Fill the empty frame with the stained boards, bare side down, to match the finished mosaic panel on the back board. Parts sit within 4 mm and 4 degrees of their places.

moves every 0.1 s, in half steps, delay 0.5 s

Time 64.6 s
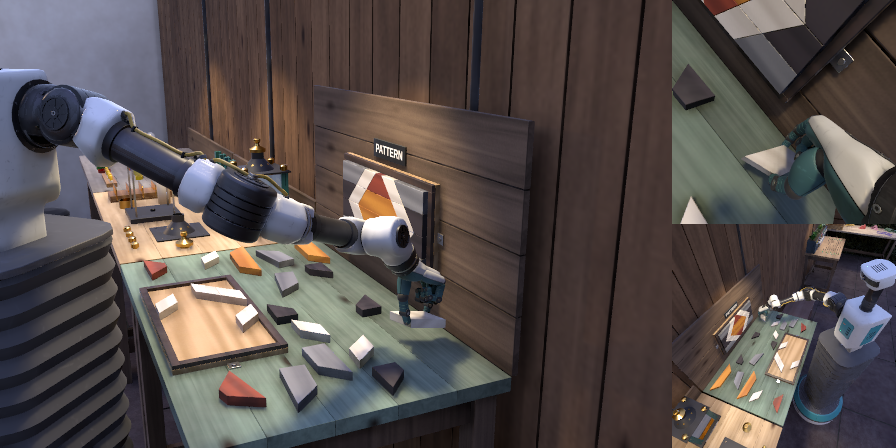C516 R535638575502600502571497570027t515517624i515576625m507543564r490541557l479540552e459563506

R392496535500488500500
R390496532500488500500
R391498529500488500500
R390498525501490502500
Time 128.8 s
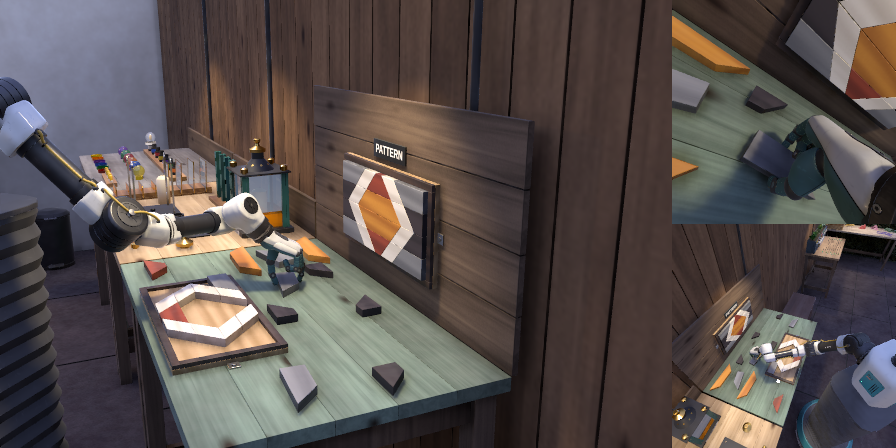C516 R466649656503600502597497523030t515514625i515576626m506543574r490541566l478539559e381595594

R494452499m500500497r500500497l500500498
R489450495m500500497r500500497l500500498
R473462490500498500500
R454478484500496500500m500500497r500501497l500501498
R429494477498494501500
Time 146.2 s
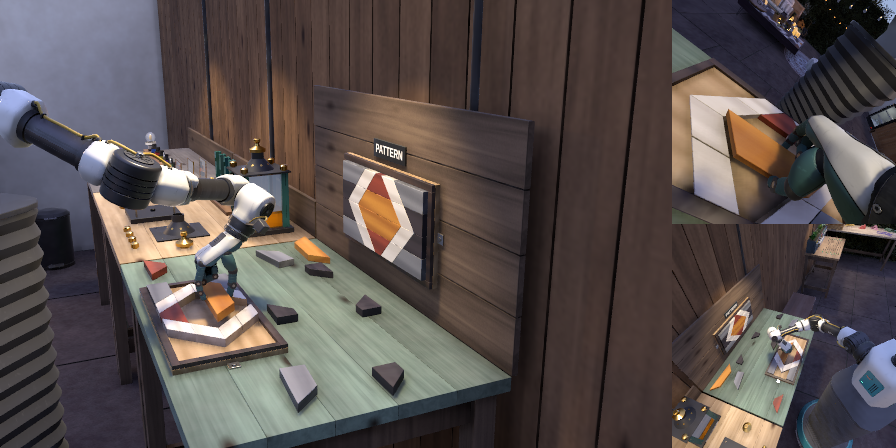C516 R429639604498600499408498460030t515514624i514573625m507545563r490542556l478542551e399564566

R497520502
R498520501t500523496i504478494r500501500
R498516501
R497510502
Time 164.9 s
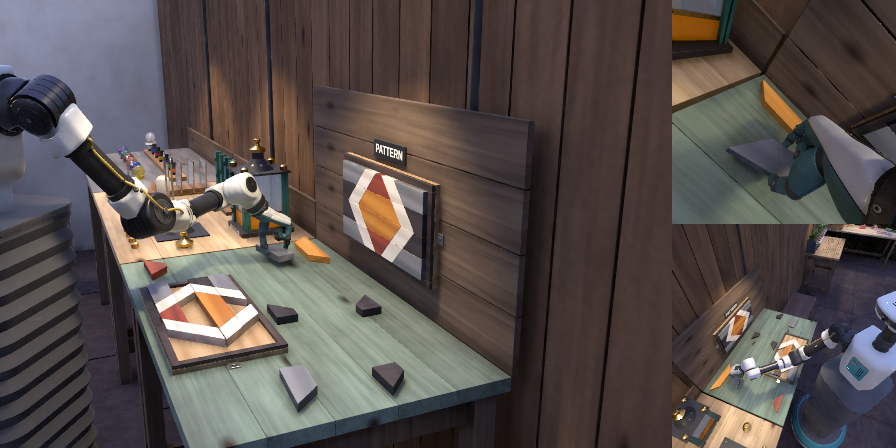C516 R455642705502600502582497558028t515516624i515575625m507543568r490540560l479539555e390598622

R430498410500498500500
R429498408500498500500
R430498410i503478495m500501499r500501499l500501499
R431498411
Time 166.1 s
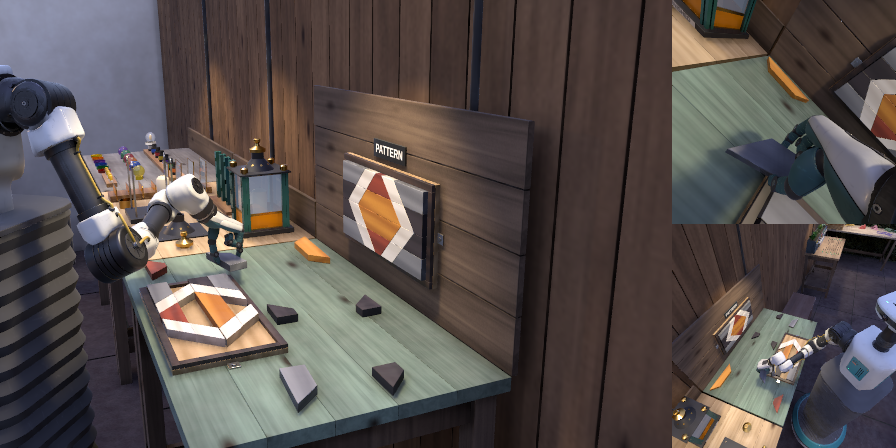C516 R423638664502600502580497560029t515516624i516575625m507545562r490543556l478542551e384604568

R455498448
R469498468500498500500
R484500484
hold
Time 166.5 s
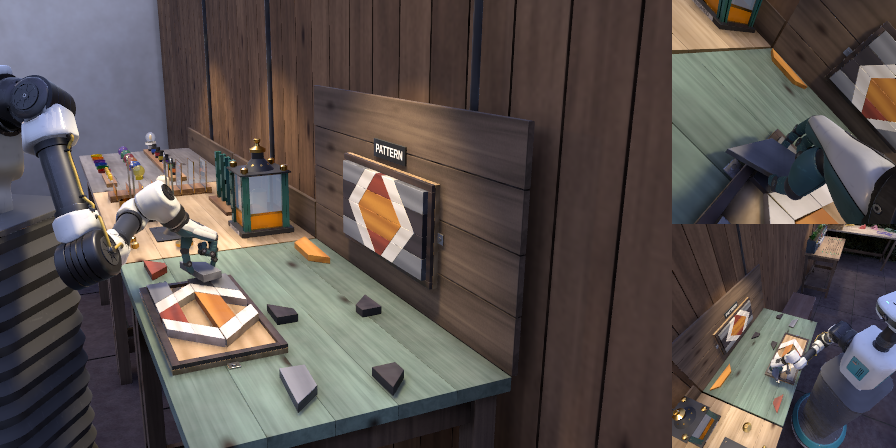C516 R410638646502600503579497561029t515516624i516575625m507545562r490543556l478542551e376599548

R497498502
hold
hold
B499499499
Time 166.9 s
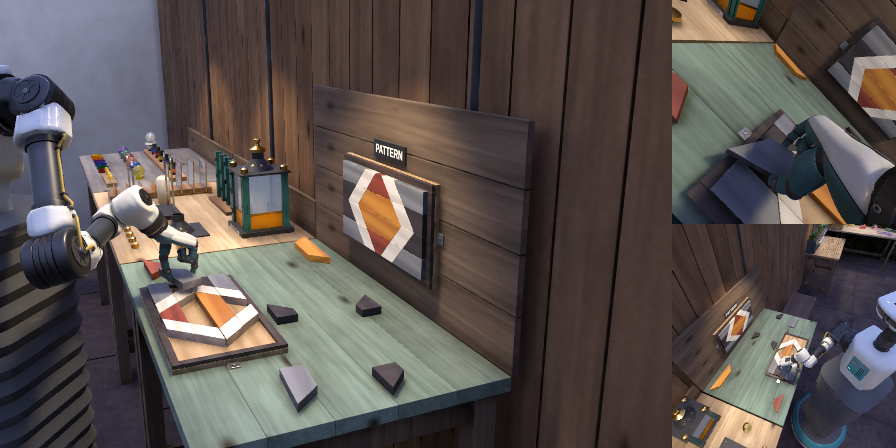C516 R402638636502600503579497562029t515516624i516575625m507545562r490543556l478542551e369595540

B494496495
B488491490
B482487485
R501498494 B476483480
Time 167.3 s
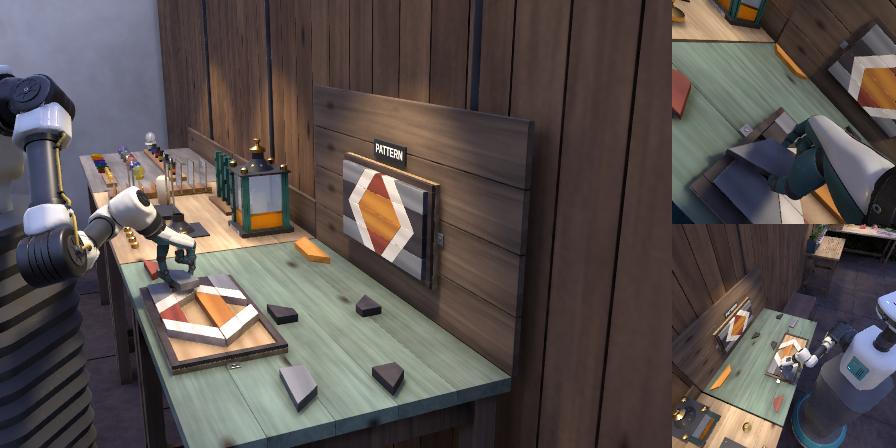C516 R402638636502600503579497562029t515516624i516575625m507545562r490543556l478542551e369595540

B471479476
B468476473
B465475471
Rt503523496r500501500 B464475470
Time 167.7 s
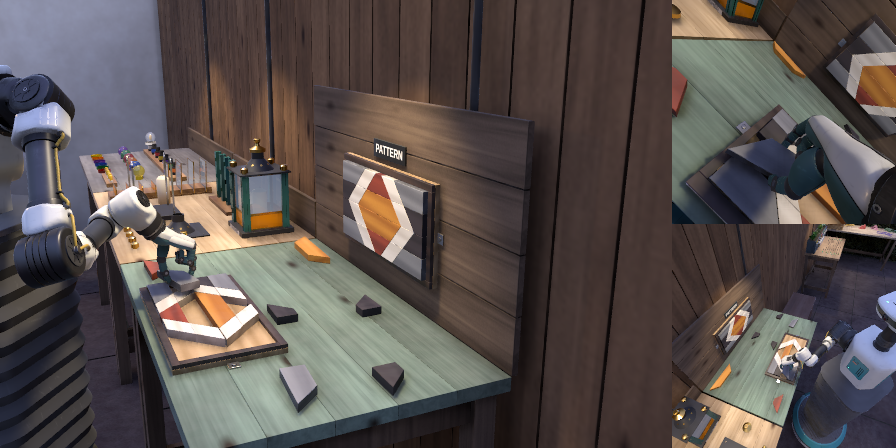C516 R404638631502600502580497560029t515516624i516575625m507545562r490543556l478542551e370594533

B463474469
B464474470
B466476472
B470479475
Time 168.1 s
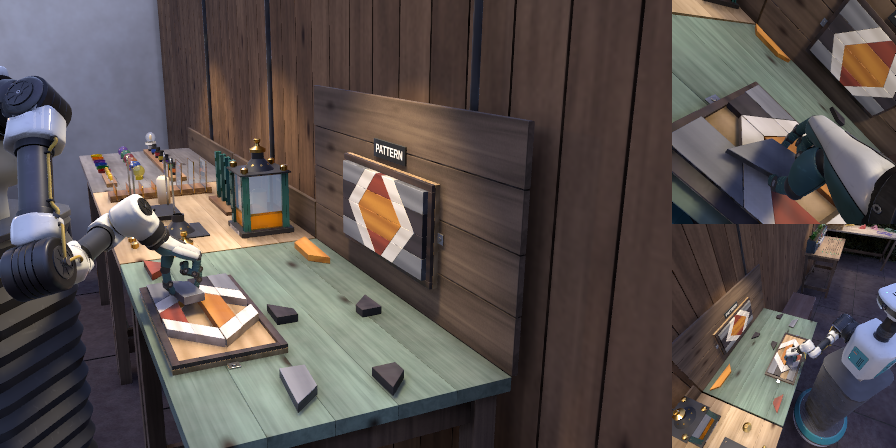C516 R412638608502600502584497554029t515516624i516575625m507545562r490543556l478542551e370594513

B474481478
B479485482
B484488486
B491493492
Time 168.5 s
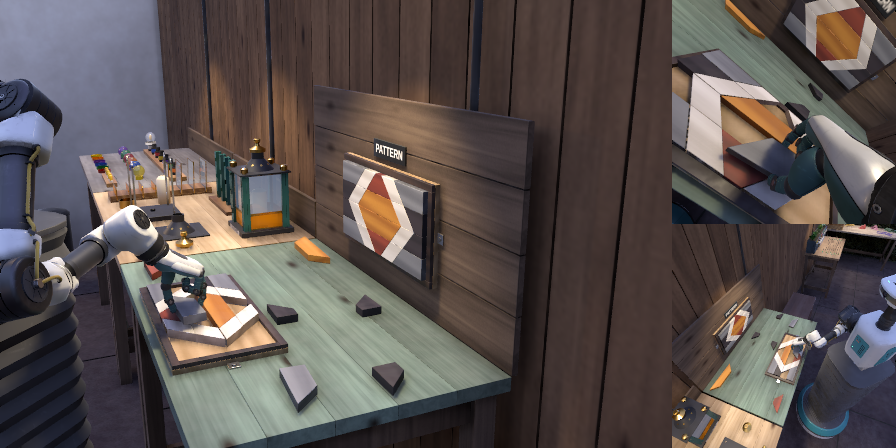C516 R419638581502600502588497546029t516516625i516575625m507545562r490543556l478542550e368595491

hold
hold
hold
Rt501522495
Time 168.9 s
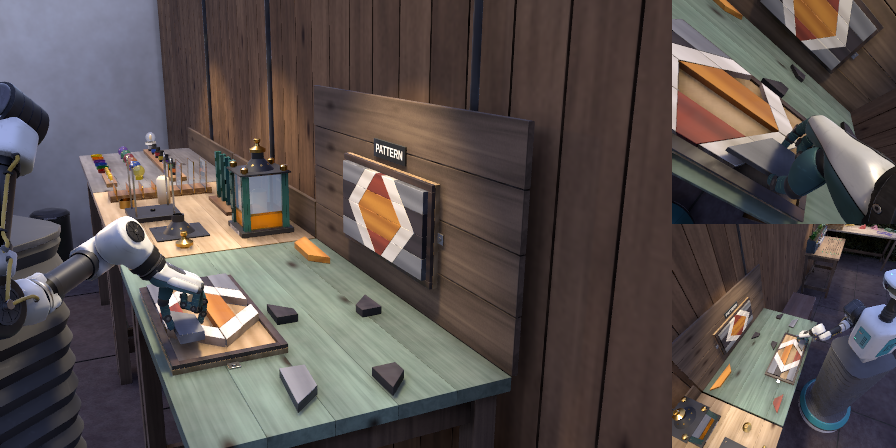C516 R422638562502600502591497541029t516516625i516575625m507545562r490543556l478542550e366595477

hold
hold
hold
hold
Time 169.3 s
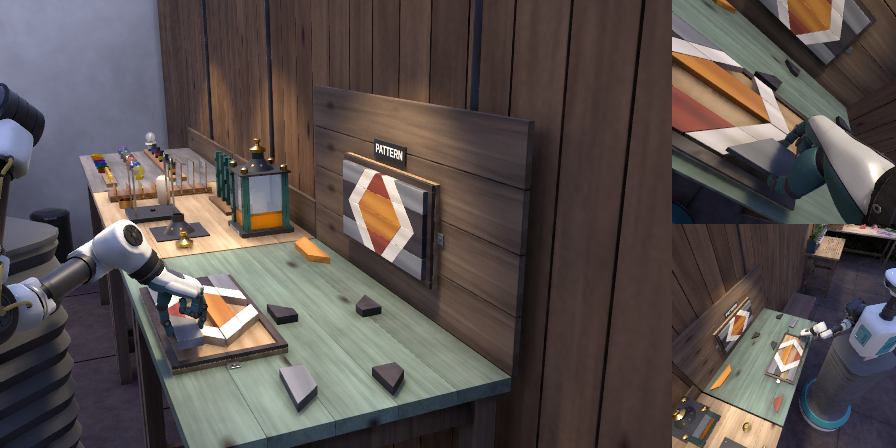C516 R422638560502600502592497540029t516516625i516575625m507545562r490543556l478542550e366595476

hold
R497502500498500501500
R496506495
R496508495497500500500
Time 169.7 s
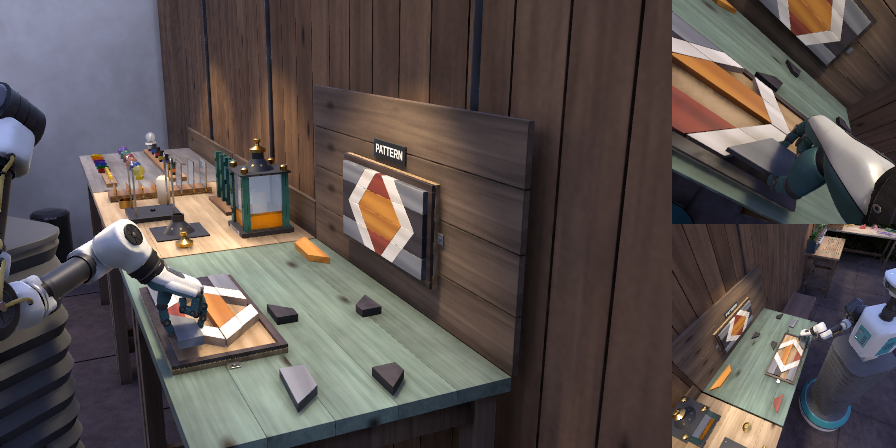C516 R422638560502600502591497540029t516516624i516575625m507545562r490543556l478542550e367595475

R497508500
R498510504
R499512506
R500512507
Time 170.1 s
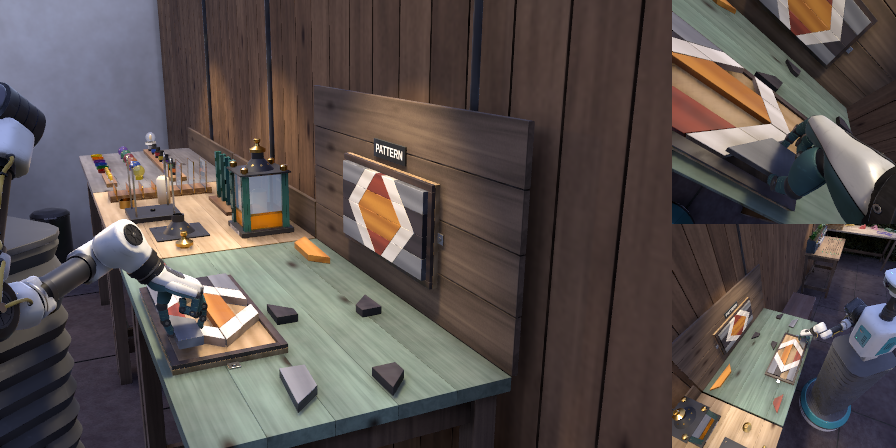C516 R422639559502600502592498540029t516516624i516575625m507545562r490543556l478542550e367594474

R500510507
R499510506
R500512503
R500510503
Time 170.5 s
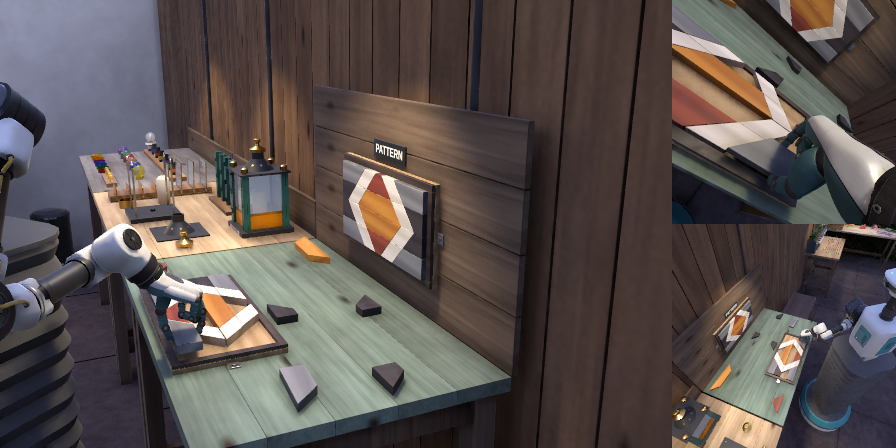C516 R422641558502600501592498540029t516516624i516575625m507545562r490543556l478542550e364595475

R500506503
R497502502
hold
hold
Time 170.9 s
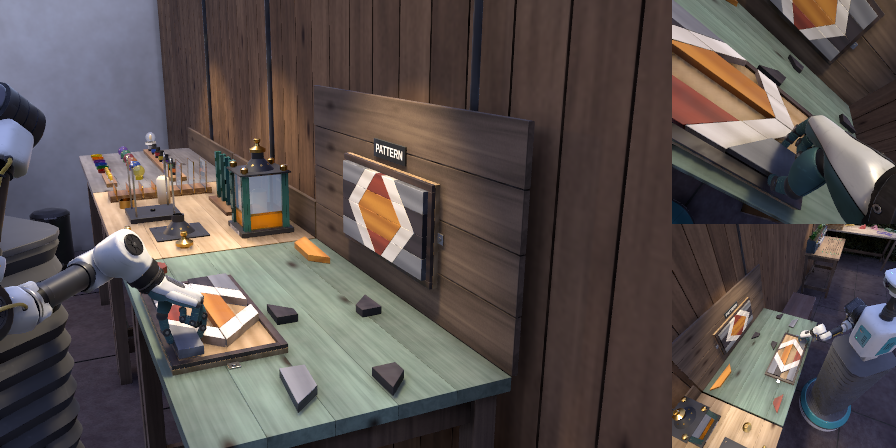C516 R422644559502600501592498540029t516516624i516575625m507545562r490543556l478542550e363596477

R500498503
hold
Rt500511498i501488498
Rt501500500i500499500
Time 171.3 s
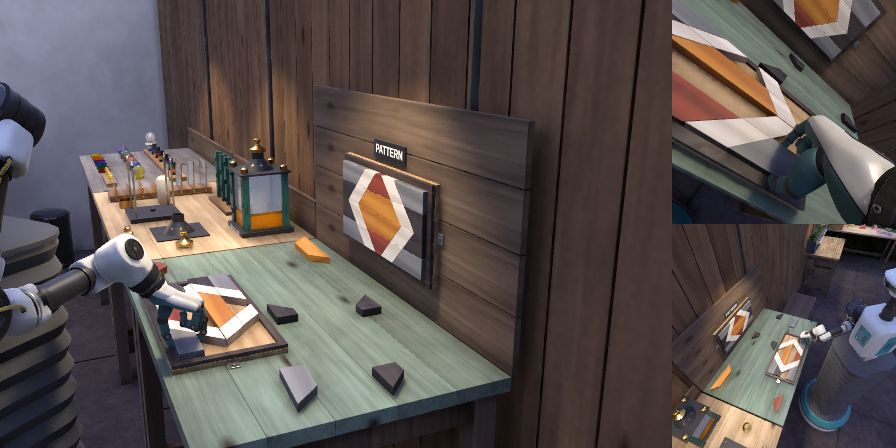C516 R422645559502600501592498540029t516516624i516575625m507545562r490543556l478542550e362596477

Rt500498500i500502500
R498496504t500497500i500504500
R500488503t500492500i500510500m500499503r500499502l500499501
R504476502i500509500m500499506r500498505l501498505
R518470504500504500500t500496500r500499504l500499504
R538472505500510500500t499499500m500500506r500497504l501498504
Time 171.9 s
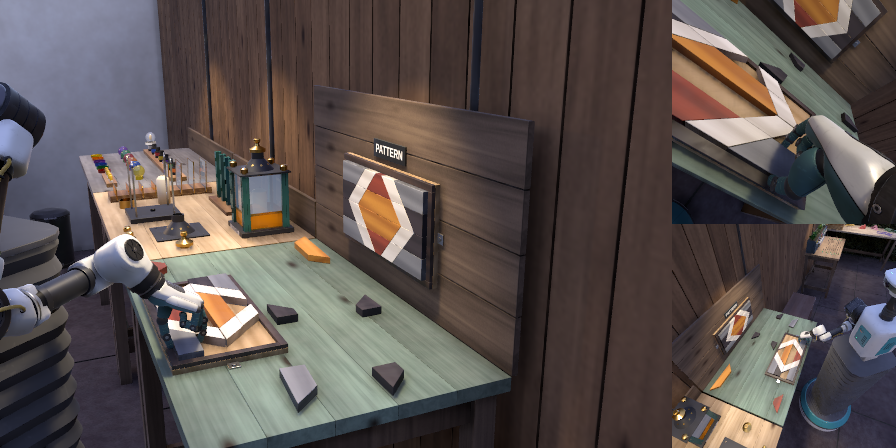C516 R422646559502600501592498540031t516515624i516576625m507545562r490543556l478542550e362596477

R563482506500516500500i499500500m500500506r500498504l500499504
R587490509498522501500m500499505l501499504
R606496510498528501500r500500502
R616498510500530500500r500500502
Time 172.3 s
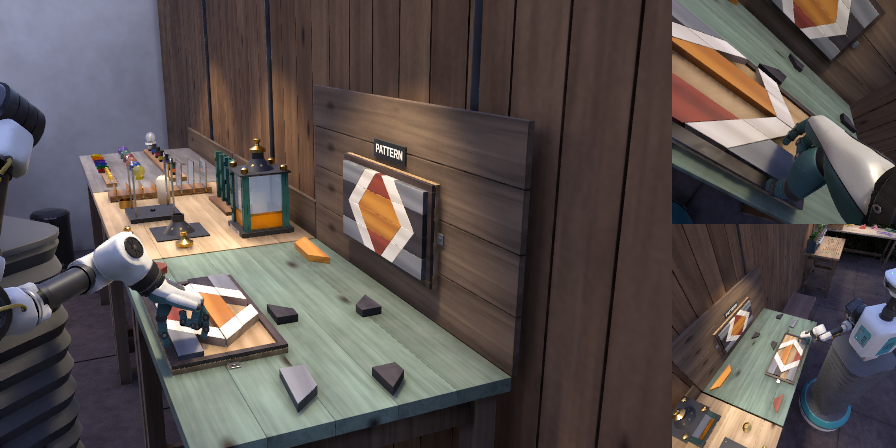C516 R423643559502600501592497540042t516507624i516585626m507544567r490542559l478540553e366595475

R617498509499532498500l500500501
R617496509499530498500
R617496509499530498500r500501501
R619496508500530497500
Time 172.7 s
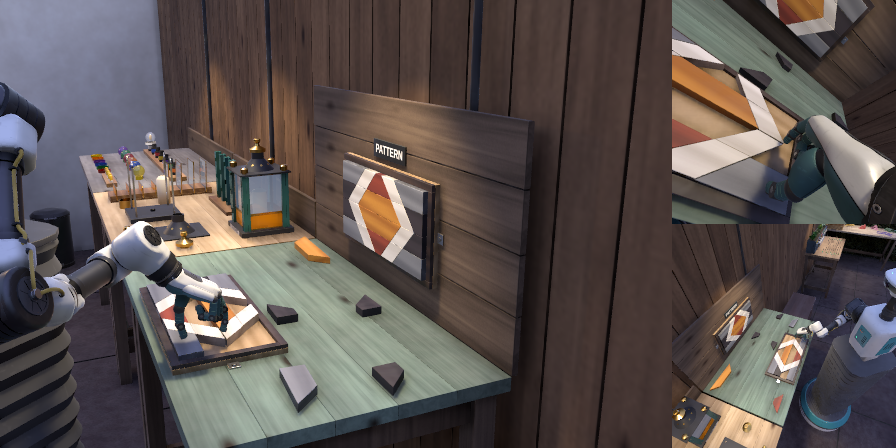C516 R436640560502600501596498529043t515507624i515586625m507543573r490540564l479539558e390589476

R619498508502532499500
R617498509500532500500
R610498509499530498500
R603498510499526498500
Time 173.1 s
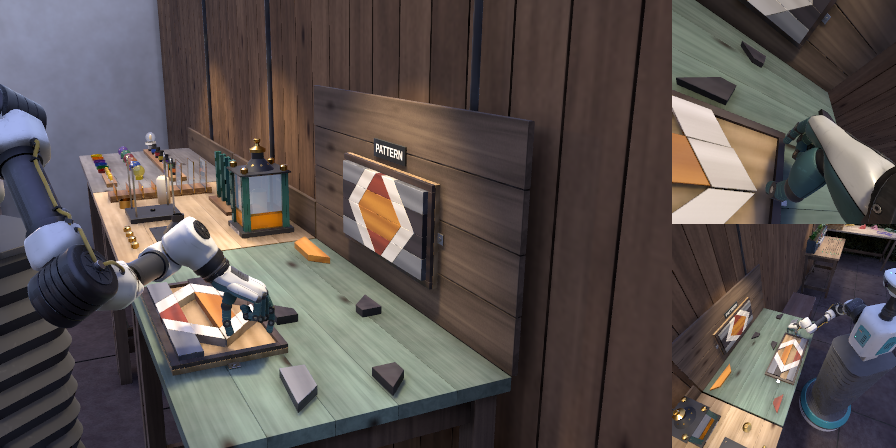C516 R460640561501600500600499508043t515507624i515586625m507543574r490540565l479539559e406586485

R582500508499520498500
R560498504499516498500
R532500504499510498500
hold
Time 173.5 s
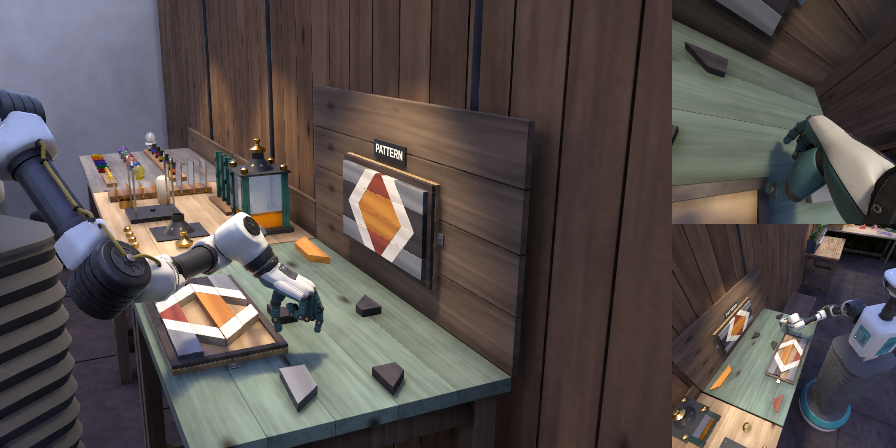C516 R484640562501600500599499486043t515507624i515586625m507543574r490540566l479539560e412591501

hold
R497496500
R497496500
hold
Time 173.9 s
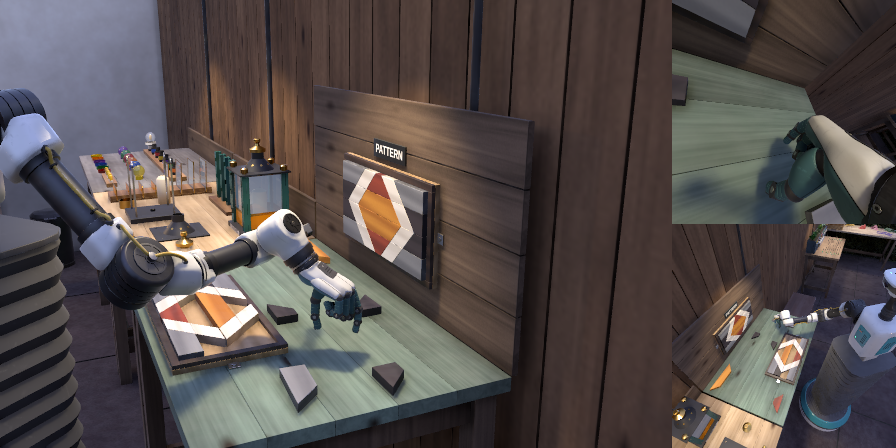C516 R500640563501600500596499473043t515507624i515586625m507543574r490540566l479539560e416593515

B502499506
B504497516
B508495529
B511493540
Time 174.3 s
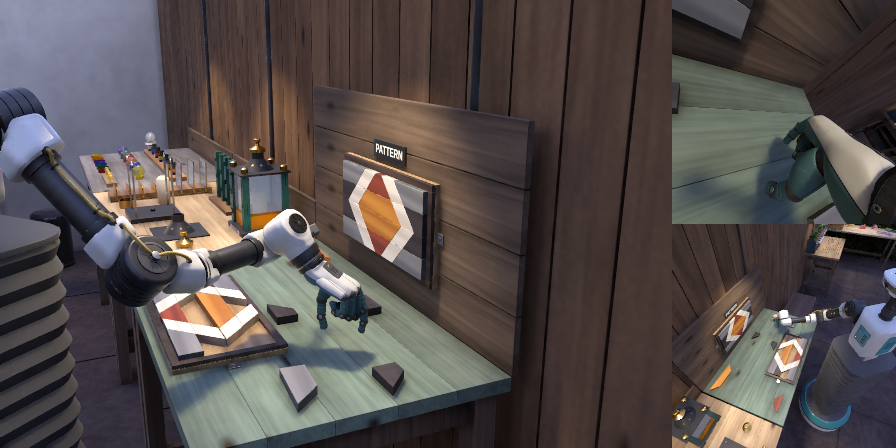C516 R501640563502600500596498472043t515507624i515586625m507543574r490540566l479539560e416593515

B514491551
B516489559
B519488568
B521487574
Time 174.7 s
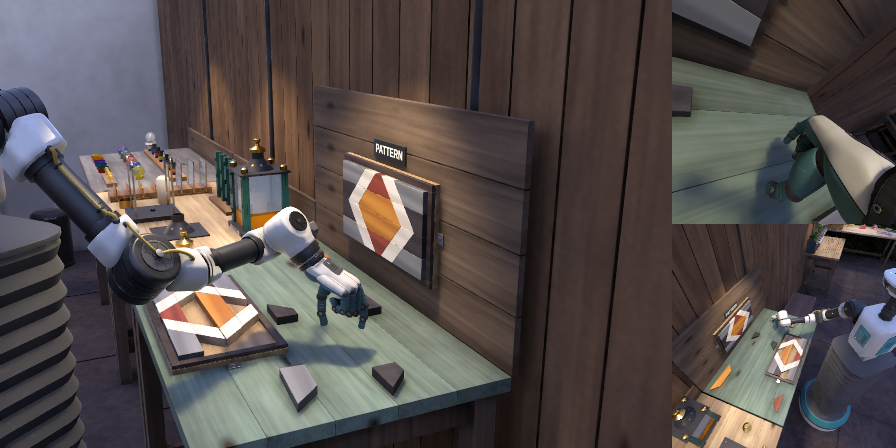C516 R501640572502600500597498476043t515507624i515586625m507543574r490540566l479539560e419593520

B522487578
B522487580
B522487581
B522487579
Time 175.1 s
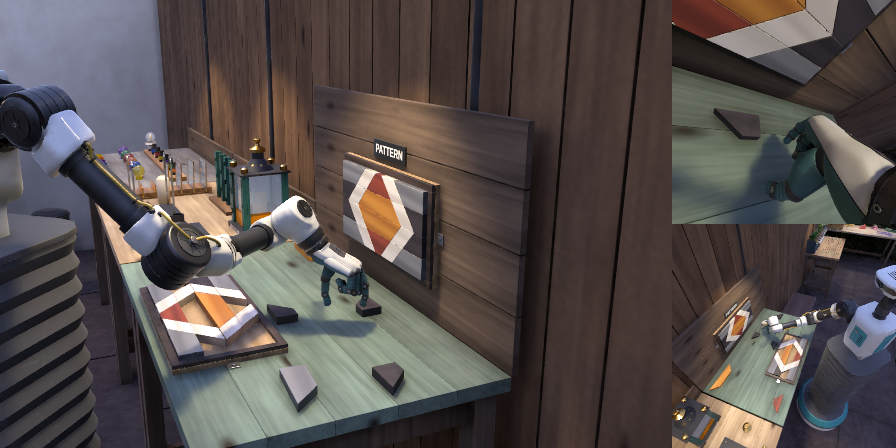C516 R502640606502600500600498493043t515507624i515586625m507543574r490540566l479539560e429593541

B521487576
B519488570
B517490562
B515491554
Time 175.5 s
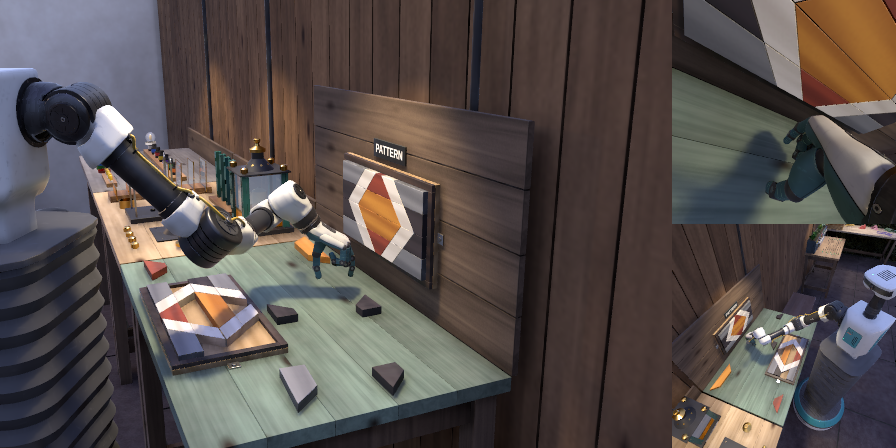C516 R493641653502600500599498516043t515507624i515586625m507543574r490540566l479539560e436593572

B512492544
B509494533
B506496521
B502498510
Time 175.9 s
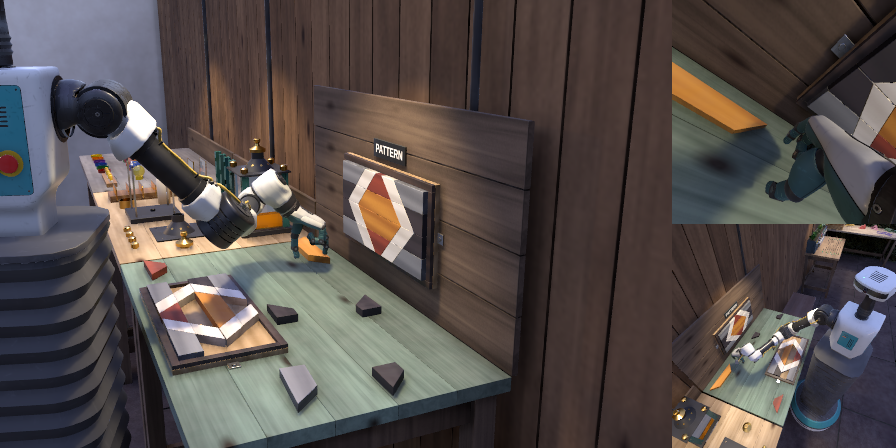C516 R476641692502600501593498536043t515507624i515586625m507543574r490540566l479539560e437593601

hold
hold
hold
hold
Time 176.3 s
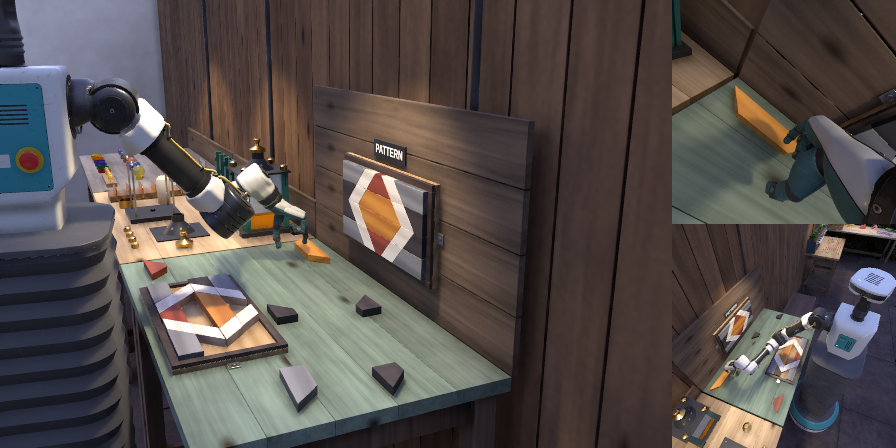C516 R464641710502600501589498546043t515507624i515586625m507543574r490540566l479539560e435593616

hold
R506496508500502500500
R513496515500504500500
R527494527500506500500
